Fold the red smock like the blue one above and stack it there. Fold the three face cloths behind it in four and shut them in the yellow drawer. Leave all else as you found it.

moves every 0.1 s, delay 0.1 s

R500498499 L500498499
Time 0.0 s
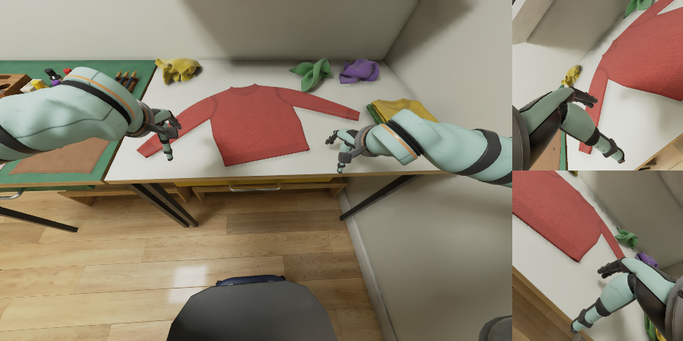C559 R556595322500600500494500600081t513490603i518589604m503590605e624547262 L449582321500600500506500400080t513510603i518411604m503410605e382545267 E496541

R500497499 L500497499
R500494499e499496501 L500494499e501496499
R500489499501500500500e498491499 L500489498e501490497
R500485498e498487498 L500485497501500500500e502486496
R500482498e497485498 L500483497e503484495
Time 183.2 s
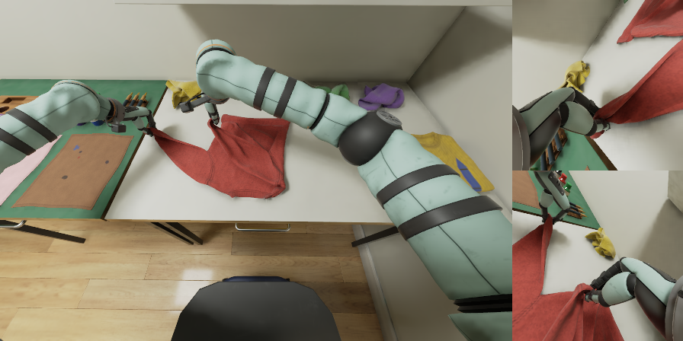C558 R469585349500600500456500590000t513529606i518542605m503541606e547553298 L413603354500600500461500408000t514470605i518457606m503462605e377555263 E500541

R512500502500497500500
R516501504500495500500
R518502504500494500500
R519502504500494500500
R519503505500494500500
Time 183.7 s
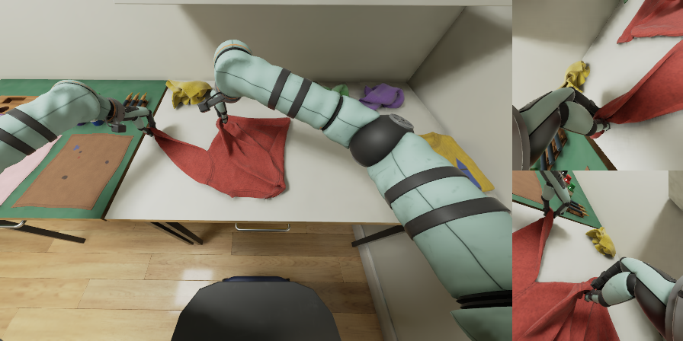C558 R477586351500600500448500586000t514529606i518542605m503541606e555556298 L413603354500600500461500408000t514470605i518457606m503462605e377555263 E500541

R520502506500494500500
R521502506500493500500
R520502506500493500500
R520502506499494500500
R519502506499493500500
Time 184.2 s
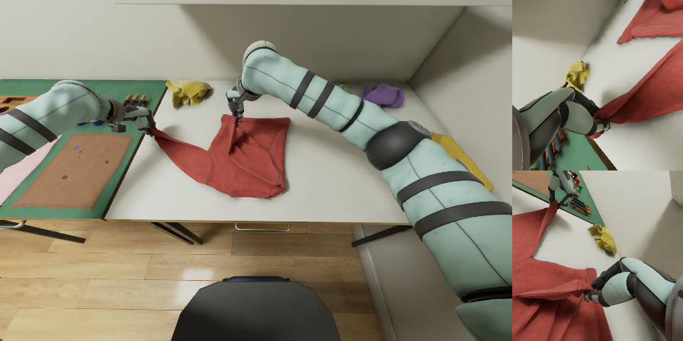C558 R486588355500600500439500579000t514529606i518542605m503541606e562558297 L412603354500600500461500408000t514470605i518457606m503462605e377555263 E500541

R519504506500493500500
R518506506500495500500
R517507505500496500500
R516510504500496500500
R515511505500497501500
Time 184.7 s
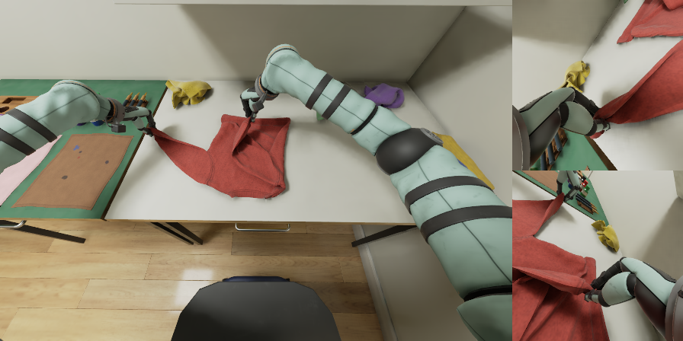C558 R496592358500600499431501572000t514529606i518542605m503541606e568561296 L412603354500600500461500408000t514470605i518457606m503462605e377555263 E500541

R514512505500497500500
R514513504501497500500
R513513503501497500500
R513511503500497500500
R511509503500498500500
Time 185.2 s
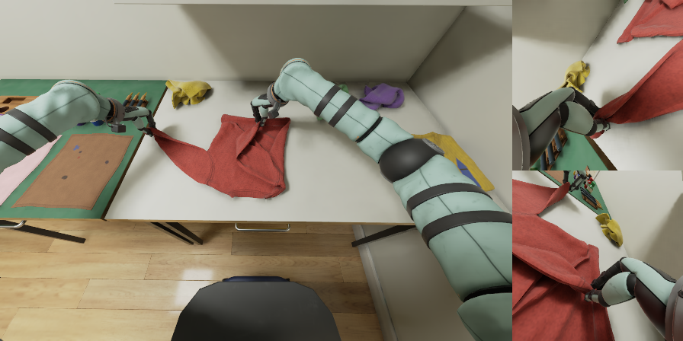C558 R503600361500600500426500568000t514529606i518542606m503541606e572565294 L412603354500600500461500408000t514470605i518457606m503462605e377555263 E500541

R509508502500498500500
R506504501
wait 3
Rt505544473i496472483m502485491
Rt502530485i498485491m501496495
Rt499504497i500506499m500513500
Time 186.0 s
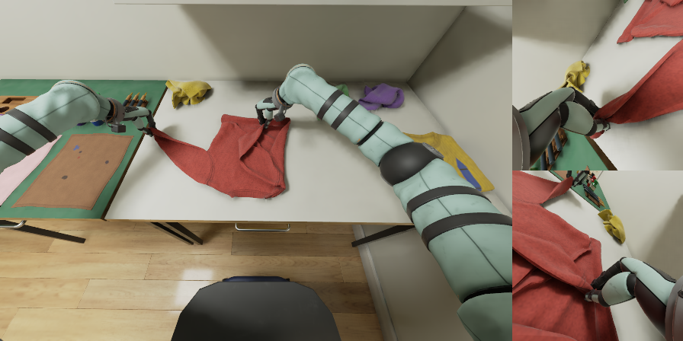C558 R506603363500600500425500566000t514529606i518543606m503541606e573567294 L412603354500600500461500408000t514470605i518457606m503462605e377555263 E500541

Rt499488499i500517500m500520499
Rt499485499i499520499m500519499
Rt499483500i499518499
Rt500493500i500508500m500505500
Ri500501500
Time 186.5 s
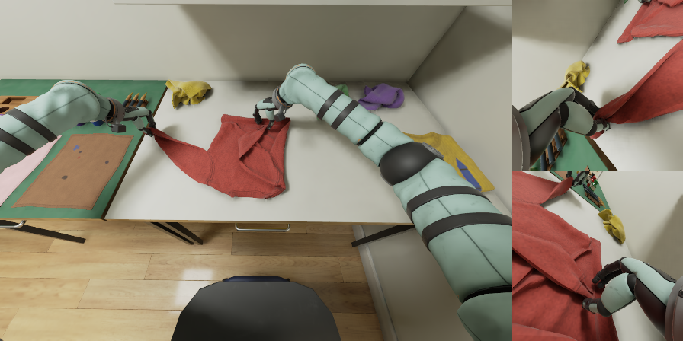C558 R506603363500600500425500566034t513516604i517563605m503563604e573567294 L412603354500600500461500408000t514470605i518457606m503462605e377555263 E500541

Ri500498501m500499501
Rt500501500
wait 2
R504488498
R508478498
R513475497
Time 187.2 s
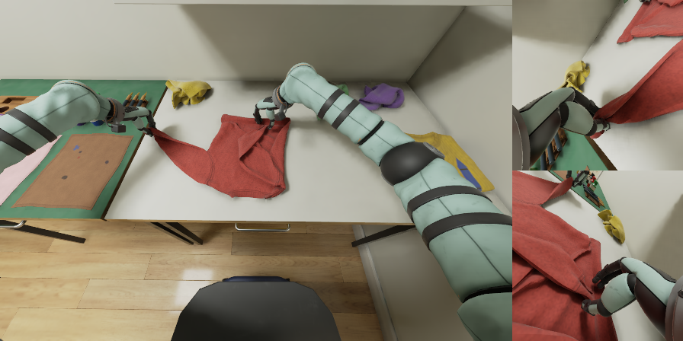C558 R507602362500600500425500566033t513516604i517562606m503562605e574566294 L412603354500600500461500408000t514470605i518457606m503462605e377555263 E500541

R519476496
R527479496500501500500
R533482495500502500500
R537485494
R540486494500501500500
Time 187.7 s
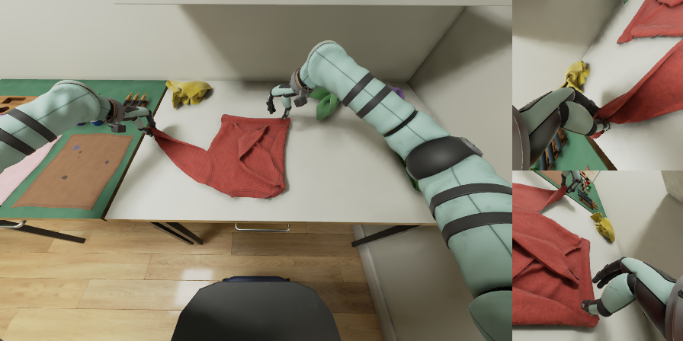C558 R519590361500600500426500567033t513516604i517562606m503562605e584562292 L412603354500600500461500408000t514470605i518457606m503462605e377555263 E500541

R541487494499502500500
R540487494
R540489494500501500500
R541490494500501500500
R541492493
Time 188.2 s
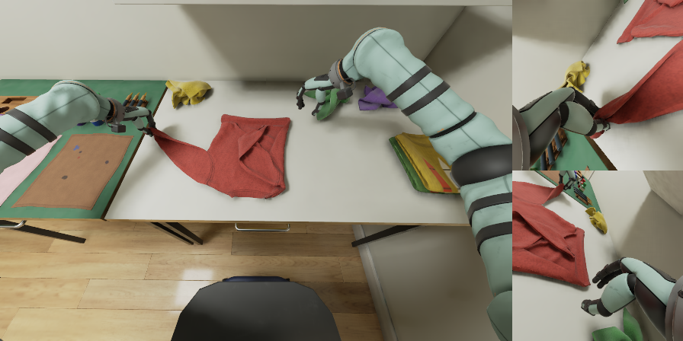C558 R541584358500600501428500569033t513516604i517562606m503562605e599559285 L412603354500600500461500408000t514470605i518457606m503462605e376555263 E500541

R541495493
R541497493
R541498493
R539499494
R536499494
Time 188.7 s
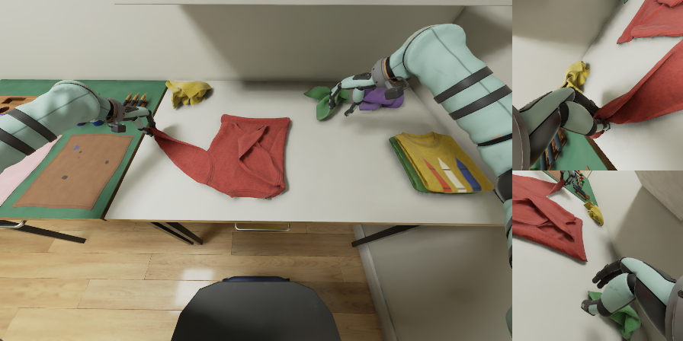C558 R564582355500600500428500569033t513516604i517562606m503562605e611557276 L412603354500600500461500408000t514470605i518457606m503462605e376555264 E500541

R531499494
R526498495
R515499497
L500498499
R500498499500501500500
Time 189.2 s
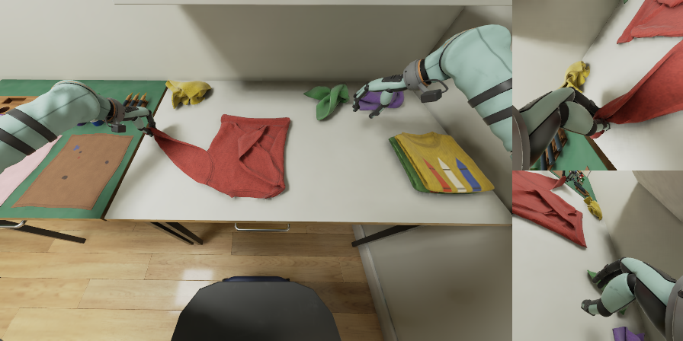C558 R579582353500600500428500569033t513516604i517562606m503562605e616556270 L412603354500600500461500408000t514470605i518457606m503462605e376555264 E500541

hold
hold
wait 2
R499499499
hold
R499499499
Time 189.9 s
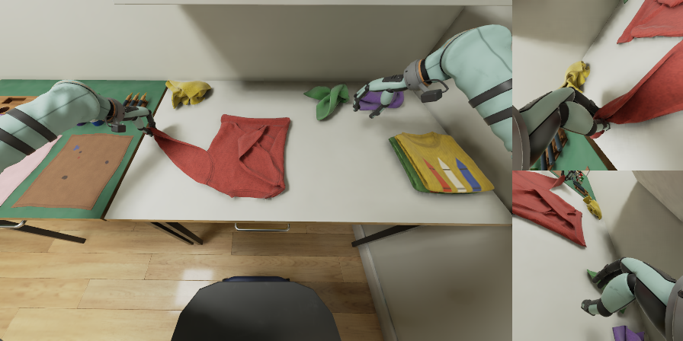C558 R579582353500600500428500570033t513516604i517562606m503562605e616556270 L412603354500600500461500408000t514470605i518457606m503462605e376555264 E500541

hold
hold
L506492499
L511485499
L515480498
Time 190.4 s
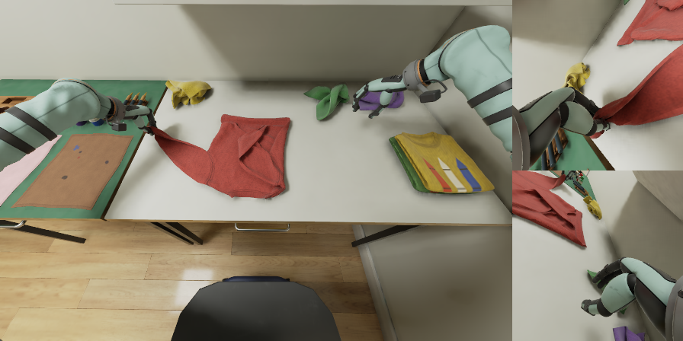C558 R578582353500600500428500570033t513516604i517562606m503562605e616556270 L415600354499600500461500408000t514470605i518457606m503462605e377554264 E500541

L518478498
L520476498
L521475498499500499500
L521474498
L521474498
